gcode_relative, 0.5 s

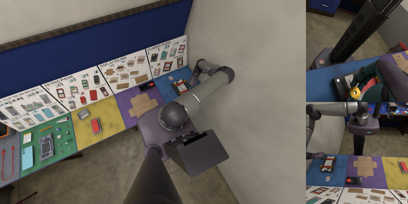R 299 -392 58, -3 3 -100, -66 75 4, 18, tips 17 31 124, 24 63 125, 6 64 125, -10 43 56, -22 42 51. Base. Camera -8 127 932, 33 -14 -93, -39 -92 0

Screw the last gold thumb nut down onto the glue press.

G91 G1 X0.6 Y1.9 Z-0.7 A0.3 B-0.4 C54.6 S40.2
M100 (thumb) -0.8 -15.3 1.3
M100 (index) -0.1 12.5 0.7
M100 (middle) -0.1 10.0 0.5
M100 (ring) 0.1 -2.0 5.4
M100 (little) 0.0 -1.3 4.2
M100 (base) 0.0 0.2 0.0
